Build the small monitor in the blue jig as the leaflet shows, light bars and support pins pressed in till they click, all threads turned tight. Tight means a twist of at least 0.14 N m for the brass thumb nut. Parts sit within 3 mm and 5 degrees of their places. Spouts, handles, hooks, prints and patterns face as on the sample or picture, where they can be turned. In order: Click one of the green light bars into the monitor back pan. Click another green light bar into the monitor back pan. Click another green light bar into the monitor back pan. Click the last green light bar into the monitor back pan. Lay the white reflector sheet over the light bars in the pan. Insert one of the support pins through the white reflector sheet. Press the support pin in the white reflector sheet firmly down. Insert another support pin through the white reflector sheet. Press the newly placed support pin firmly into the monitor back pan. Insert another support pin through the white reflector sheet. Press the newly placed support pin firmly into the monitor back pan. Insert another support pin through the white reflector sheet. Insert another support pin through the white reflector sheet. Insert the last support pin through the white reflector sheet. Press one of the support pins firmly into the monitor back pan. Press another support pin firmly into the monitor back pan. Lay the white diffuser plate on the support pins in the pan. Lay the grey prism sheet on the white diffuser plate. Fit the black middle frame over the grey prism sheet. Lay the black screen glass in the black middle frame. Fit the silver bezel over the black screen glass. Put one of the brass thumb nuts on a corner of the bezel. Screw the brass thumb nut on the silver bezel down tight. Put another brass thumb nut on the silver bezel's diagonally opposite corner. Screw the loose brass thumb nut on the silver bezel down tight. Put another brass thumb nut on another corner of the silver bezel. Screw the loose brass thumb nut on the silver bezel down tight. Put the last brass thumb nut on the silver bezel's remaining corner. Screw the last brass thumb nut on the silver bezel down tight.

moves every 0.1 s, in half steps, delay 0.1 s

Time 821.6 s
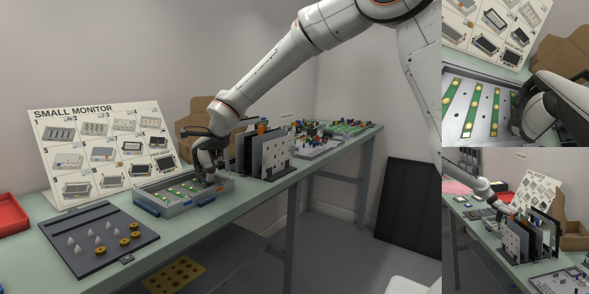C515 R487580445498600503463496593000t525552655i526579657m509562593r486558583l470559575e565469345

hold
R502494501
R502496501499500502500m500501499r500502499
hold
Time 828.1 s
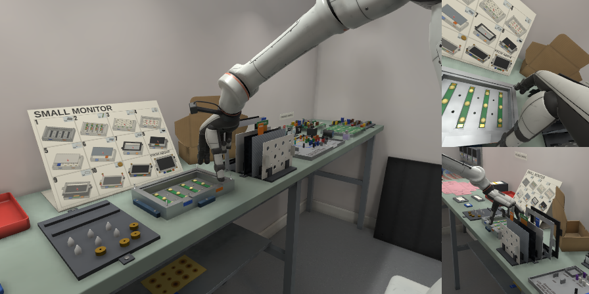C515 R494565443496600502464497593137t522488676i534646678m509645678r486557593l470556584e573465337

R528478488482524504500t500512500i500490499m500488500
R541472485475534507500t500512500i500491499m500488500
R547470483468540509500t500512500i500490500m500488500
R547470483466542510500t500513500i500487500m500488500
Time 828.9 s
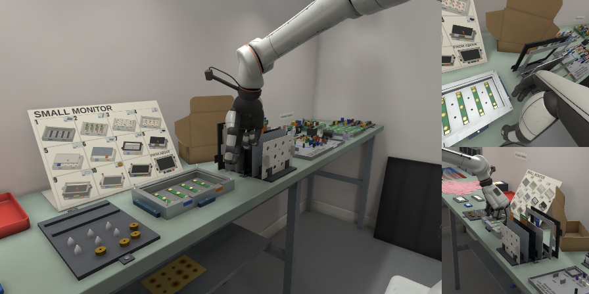C515 R510555435476592470515534593076t522518677i534616678m509614678r486557593l470556584e578464336

R543488492466544510500t500509500i500488500m500488500
R540490492467542508500t500509500i500488500m500488500
R540492492464542508500t500509500i500488500m500488500
R539496494464544508500t500510500i500488500m500488500
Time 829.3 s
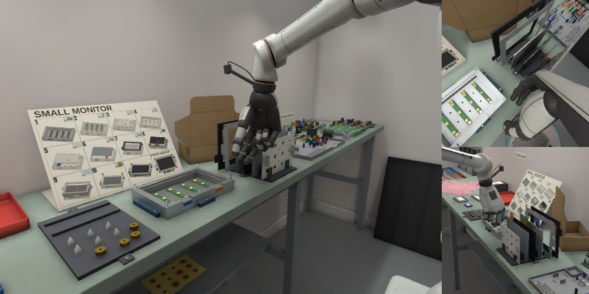C515 R518552433457580459539558572049t522529677i534601678m509598678r486557593l470556584e579464340

R538500496466544510500t500510500i500488500m500495500
R537500497466542510500t500511500i500495500m500495500
R537500497466542510500t500503500i500499500m500499500
R534504498465542511500t500503499i499497499m500494499r500500499l500500499
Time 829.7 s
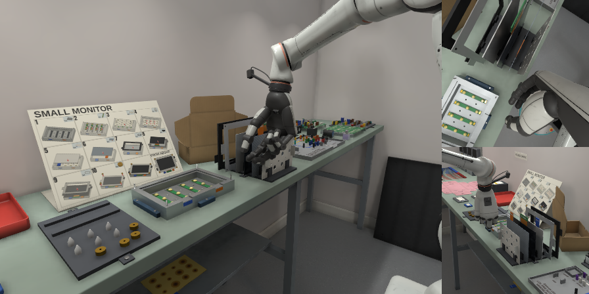C515 R525551432436565458552576539026t522542677i534589678m509589678r486557593l470556584e581465344

R531506498465542511500t500502500i500497500m500498500r500500501l500500501
R533508499465542511500t500503500i500499500m500499500r499500500l500500501
R530508500465540511500t500508498i500498499m500498499r500501498l500500498
R530508500465540511500t499503500i500499500m500501500r499500500l501500500
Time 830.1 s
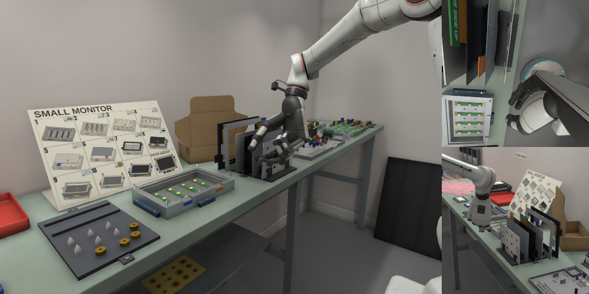C515 R531552432419549468551586499022t522544677i534587678m509587678r486557594l470556585e584467349

R527512500465540514500t500503500i500498500m500498500l501500500
R526512502465540514500t500506499i499496500m500497499r500500498l500500498
R526512502465540514500t500499500i500501500m500501500r500500501l500500501
R523514502464540516500l500500501
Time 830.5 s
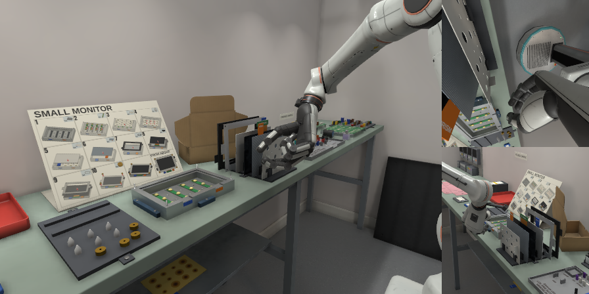C515 R536554434407533485536585462012t522550676i533584678m509584677r486557592l470556583e588469354

R522514504465538517500m500503501r500500502
R522516504464538518500t500498501
R520516503464538518500
R519514504466538520500
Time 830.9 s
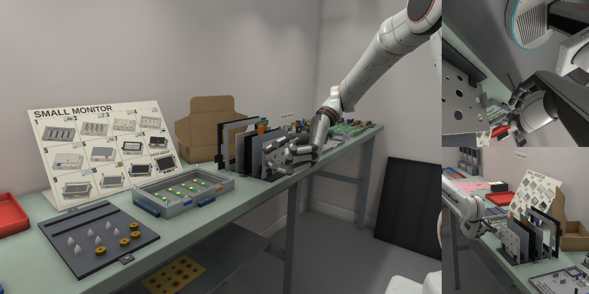C515 R540556436402519507509573433020t521546676i534587678m509587678r486557594l469556585e593471357

R518516506465536521500
R517516507466536522500
R517518507466536522500
R515516506468536524500
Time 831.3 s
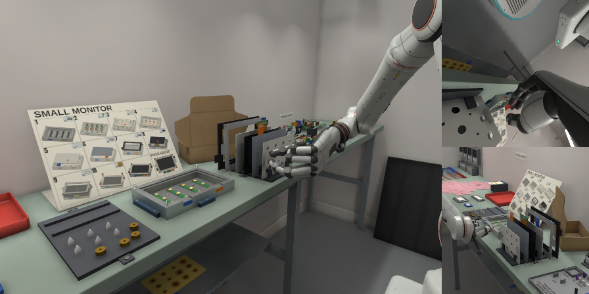C515 R544560439405508532477552418020t521546677i534587678m509587678r486557594l469556585e598473361

R513518509465536527500
R513518509467534528500
R513516509470532528500
R512516511472532529500
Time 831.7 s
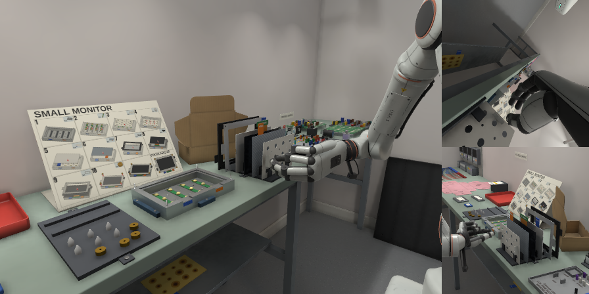C515 R547563443415502552450526417020t521546677i534587678m509587678r486557594l469556585e602475364

R508512509479526522500
R505508504488516513500
R503502500492508507500
hold
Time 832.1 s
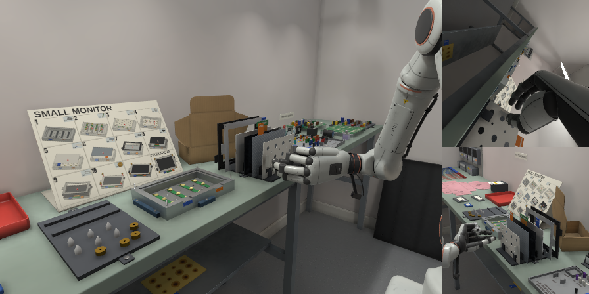C515 R550566446427498568432501427020t521546677i534587678m509587678r486557594l469556585e604478367

hold
R498498499
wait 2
R497498498
hold
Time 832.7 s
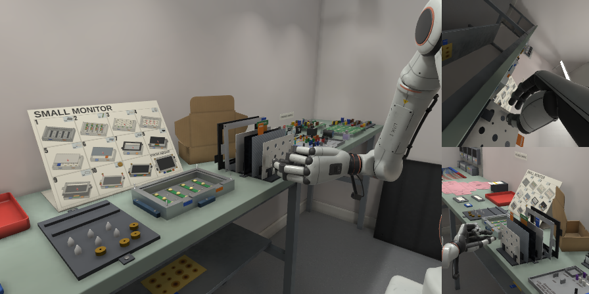C515 R550566446427498568432501427020t521546677i534587678m509587678r486557594l469556585e604478367

hold
hold
R482500514502500501500
R466502530
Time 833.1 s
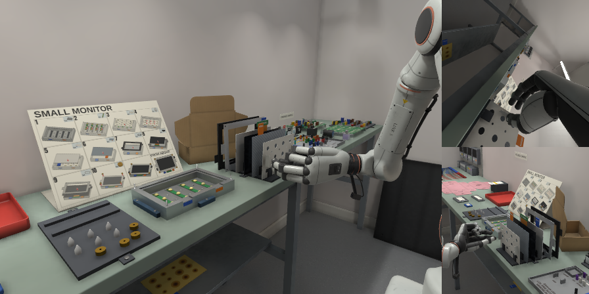C515 R549565446427498568432501427020t521546677i534587678m509587678r486557594l469556585e604478367

R466502530
R476500519t500503500i500498500m500498500
R488498509t500506500i500496500m500495500
R495498504i500496500
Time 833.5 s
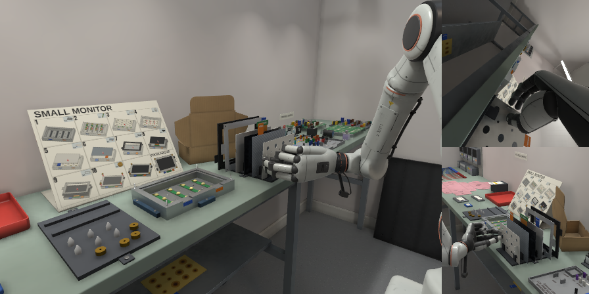C515 R543566452427498568432501427017t521547677i534586678m509586678r486557594l469556585e601480371

Rt500505500i500495500m500495500
Rt500505500i500496500m500495500
Rt500505500i500495500m500495500
Rt500505500i500495500m500495500
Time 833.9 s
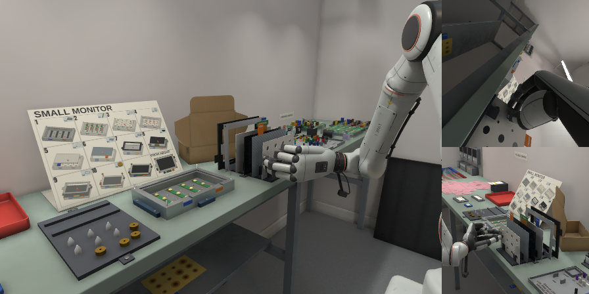C515 R543566452427498568432501427005t521554677i534581678m509579678r486557594l469556585e601480371

Rt500500499i500500499m500495500
Rt501509497i499495498m500497498r500500499l501500498
Rt502518493i498491496m499495496r500500496l501500496
Rt503526490i497487495m499492494
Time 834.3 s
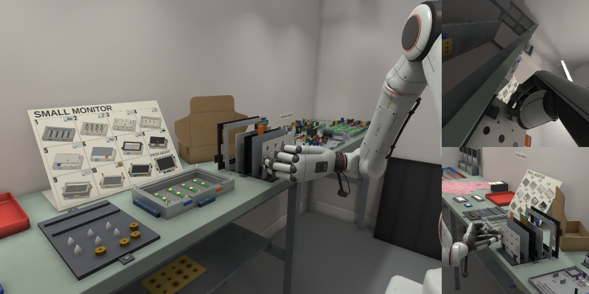C515 R543566452427498568432501427001t521555677i534580678m509575677r486557593l470556584e601480371

Ri497486495m499492496r500500496l501501496
R501500498r500500496l501501496
Rt503523491r500500496
Rr500501496l500501497
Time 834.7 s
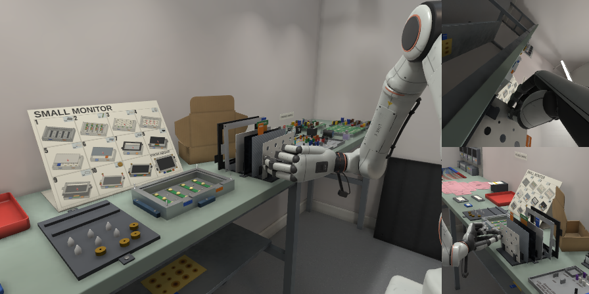C515 R543566452427498568432501427000t521557676i534581678m509575676r486557588l470556579e601480371

Rr500501496l500501497
hold
R501494498r500501496l500501497
R501488498
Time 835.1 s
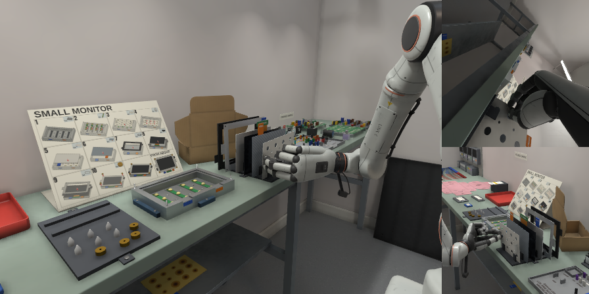C515 R543566452427498568432501427000t521557676i534581678m508575677r486557583l470558575e601480371

R501474498
R501460498r499502498l500501498
R501450496501500498500
R504444491502496497500
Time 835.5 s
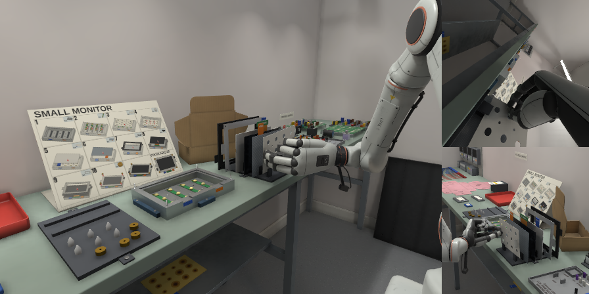C515 R543560452427498568432501427000t521558676i534578678m509575677r486559580l469559573e601478368

R512436477506488492500t502521492i498493497m499491495r500502499
R520428463509476487500
R523426452513466482500
R521426451515460476500
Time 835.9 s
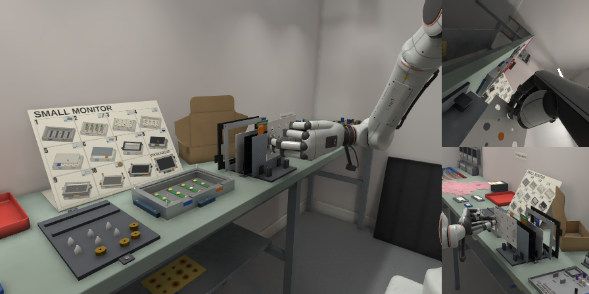C515 R546546446419501558442510419000t521559676i533576677m508575676r486561579l469559572e600472358

R514432453518456476500
R508440459519454474500
R498448466521454475500
R488458472521454475500
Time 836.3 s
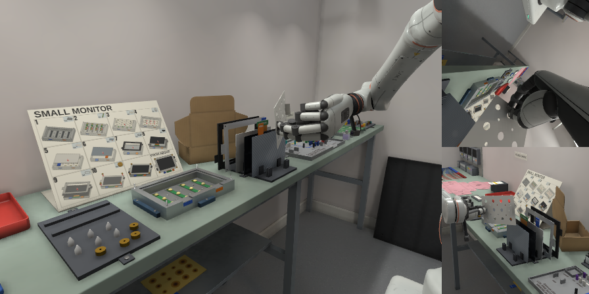C515 R549532434406513531474530408000t521559676i533576677m508575676r486561579l469559572e598468351

R479468477521454475500
R473474483522454477500
R465480487524454478500
R460488490524454478500
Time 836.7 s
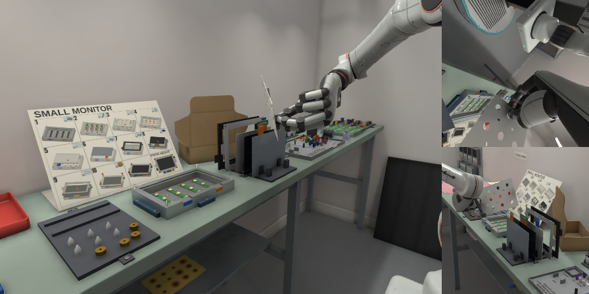C515 R545527429404527506507544411000t521559676i533576677m508575676r486561579l469559572e594468352

R456496495524454478500i499491496m500491496
R454500498523456479500
R450504501524458481500
R445508504527458480500
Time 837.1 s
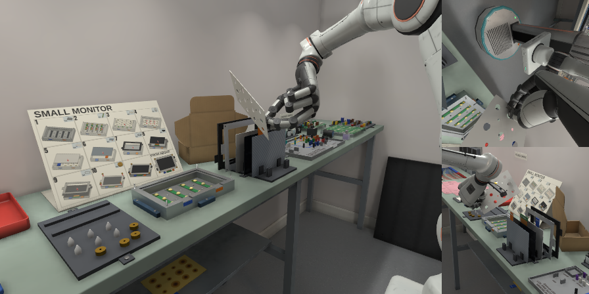C515 R535527426414546477548555432000t521559676i533576677m508575677r486561579l469559572e587471357

R442514507528458478500
R440518511527458480500
R439520512527460480500
R437524515530460480500
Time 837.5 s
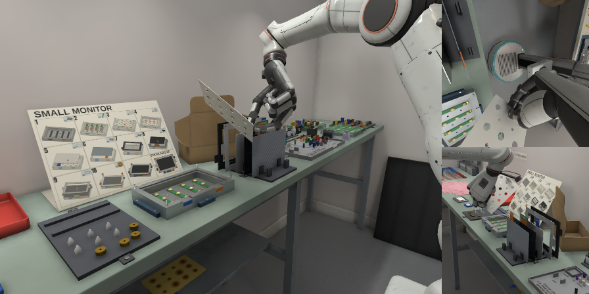C515 R524532428433565463575556463000t522559676i533576677m508575677r486561579l469559572e576474361

R435528517530460482500
R437530518530460482500
R439534519532460484500t501520492i498491497
R437536521532460484500
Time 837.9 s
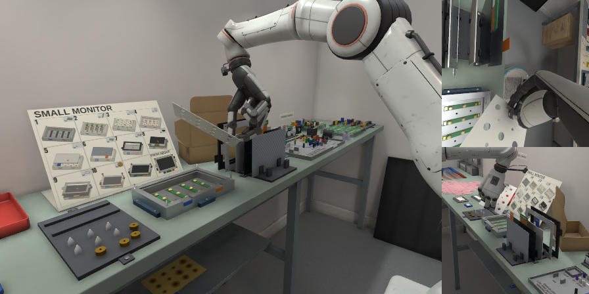C515 R511539432457582461588547501000t522559676i533576677m508575677r486561579l469559572e564479363

R439538522533462482500
R442540525535462483500
R447540525535462486500
R449540525535462486500
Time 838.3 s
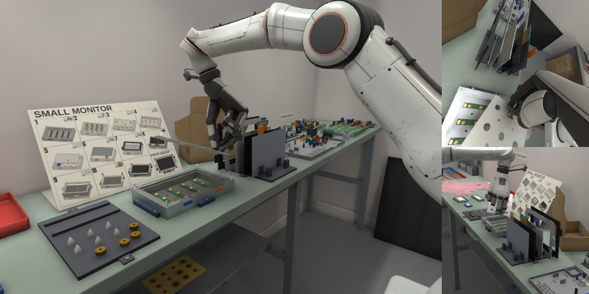C515 R499548438480594472587530538000t521559676i533576677m508575677r486561579l469559572e553483361

R457538525536462484500
R464536526535464486500
R475530521530472490500
R487520515522480494500
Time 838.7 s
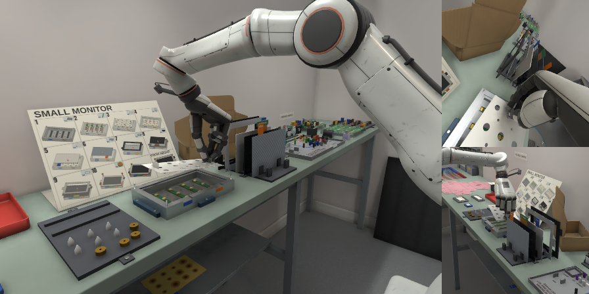C515 R490557445498600492575507566000t521559675i533576677m509575677r486561579l469559572e547483355

R495510506514488498500
hold
hold
hold
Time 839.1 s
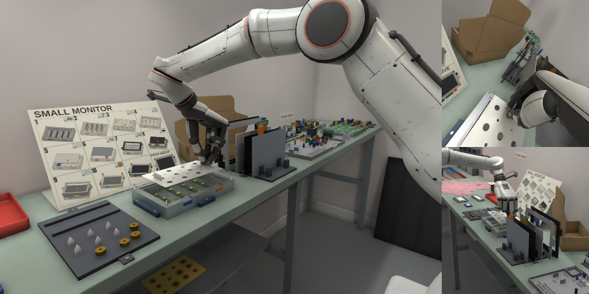C515 R489559447501600501569499572000t521559675i533576677m509575677r486561579l469559572e547481352

hold
hold
R504498501
hold
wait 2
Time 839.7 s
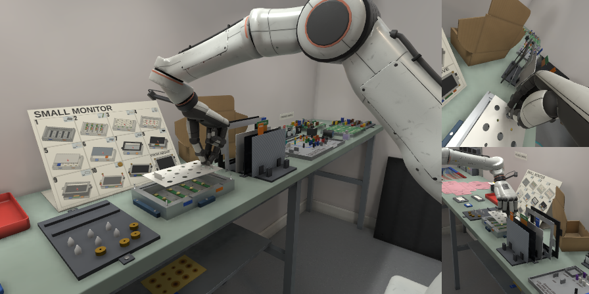C515 R489559447500600501570499572000t521559675i533576677m509575677r486561579l469559572e547481352

R501512498501498498500
R500528497502496497500
R498538496504494495500
R498538496505494496500
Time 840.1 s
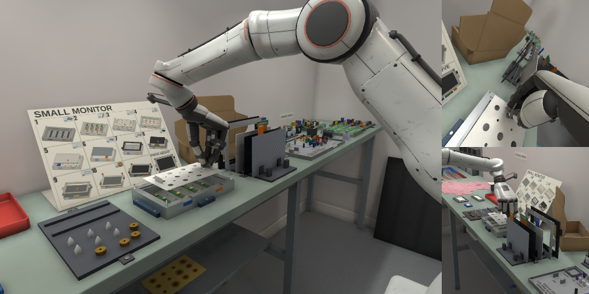C515 R489562447502600501568498573000t521559675i533576677m509575677r486561579l469559572e547481352

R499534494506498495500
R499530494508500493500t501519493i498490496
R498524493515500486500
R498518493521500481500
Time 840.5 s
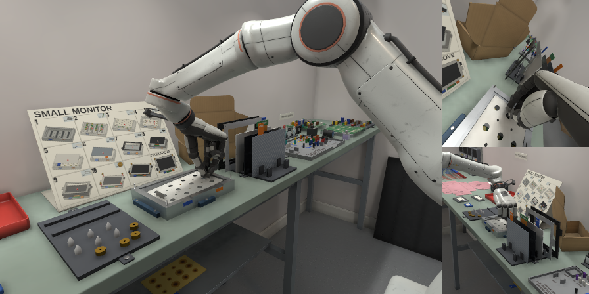C515 R489570446506600506566491574000t521559675i533576677m509575677r486561579l469559572e545483352

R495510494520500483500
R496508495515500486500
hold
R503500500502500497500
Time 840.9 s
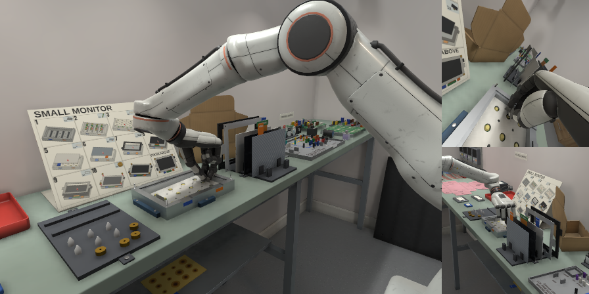C515 R488573446518596520564473572000t521559676i534576677m509575677r486561579l469559572e539486351

hold
hold
R501498498t501514495i498492497m500492496
Rt500505499i499497499m500497499
R500500497501500498500t500499500i500501500m500501500
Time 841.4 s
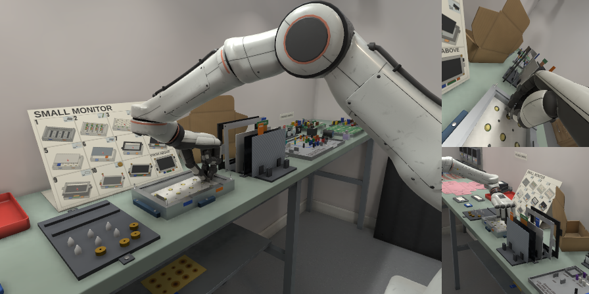C515 R488573446520596521564471572000t521559676i534576677m509575677r486561579l469559572e539487351

R498498496t500499500i500501500m499501500
R498496496501500498500t500498500i500502500m500502500
R500492497t500498500i500502500m500502500
R500482497t500496499i500504499m500504499
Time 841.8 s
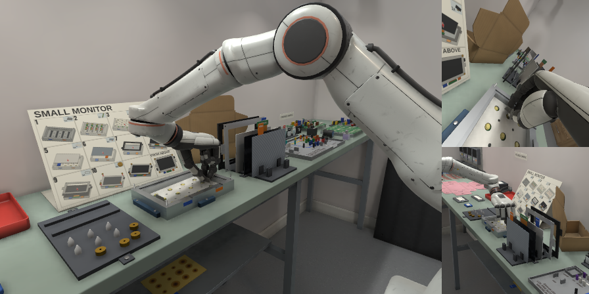C515 R488573445521595521563470571001t521557676i534579678m509578678r486561579l469559572e538487350

R499468494498500503500t500497500
R494448491491500508500t500496500i500502500m500503500r500499502l500499502
R491438488489500512500t500496501i500501501r500495505l501496504
R491444488490500510500m500501501r500497509l500499506
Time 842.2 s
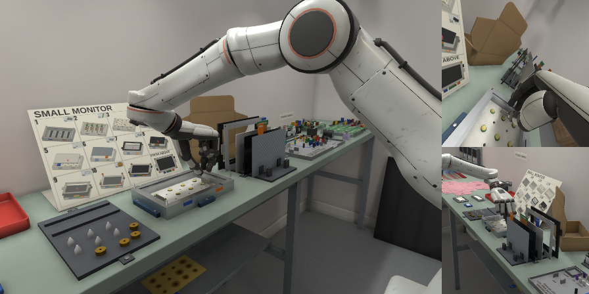C515 R486565444517597518565475572009t521553676i534583677m509582677r486560580l469559573e540485349

R494462491492500507500r500499505l501499504
R498482496495500504500t500499500i500501500m500501500r500500504l501499508
Rr500500503
R501500498t500499500l501499506
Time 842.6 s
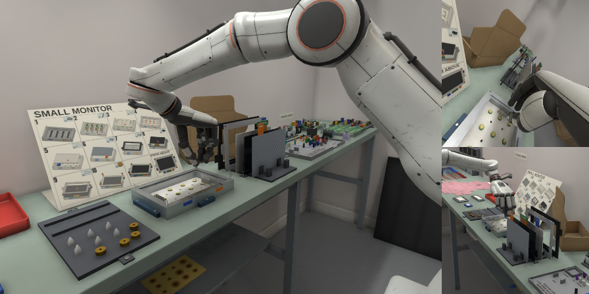C515 R484558442513598513565482573012t521550676i534583678m509583678r486557588l470556581e542482348

Rr500500503
Ri500500501r500500502
R503498500t500493502i500509503m500496497
Rt500473504i498530505m499482479r500500501
Rt500452503i495549502m499475453r500500502
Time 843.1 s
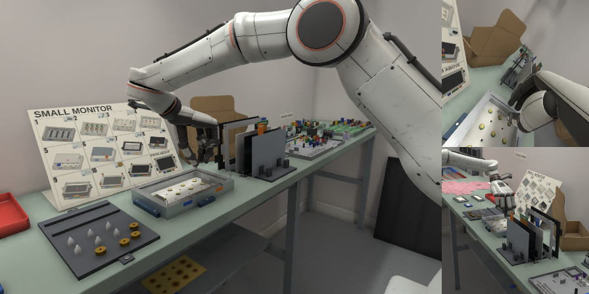C515 R484558442513598513565482573015t521548677i534586679m509583677r486557591l470555585e542483348

Rt501446498i491552496m500485441
Rt500460495i492535494m501496456
Rt500479495i492516495m502501479
Rt500492498m501500493
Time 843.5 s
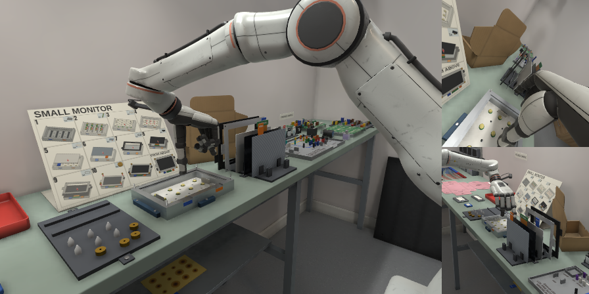C515 R484558442513598513565482573089t521492677i526644678m508560615r486557593l470555585e542483348

Rm500501494
Rt500506501i499498500
R499498494500498500500t500512502i500493502
R494498488500496500500t500515501i500489501
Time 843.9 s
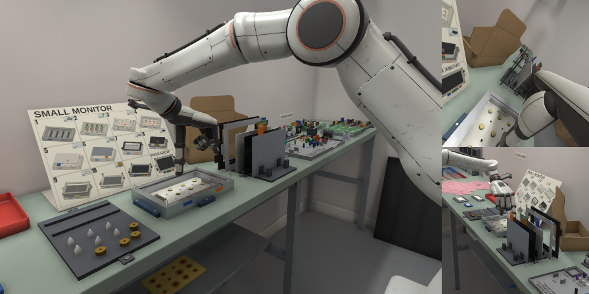C515 R484558442513598513565482573099t521485675i521647677m509561606r486557593l470555585e542483348

R485498477500494503500i500486501
R478498466499490502500t500506500i500488500
R472498460499488502500i500488500
R469498458498486503500t500501498i500488500
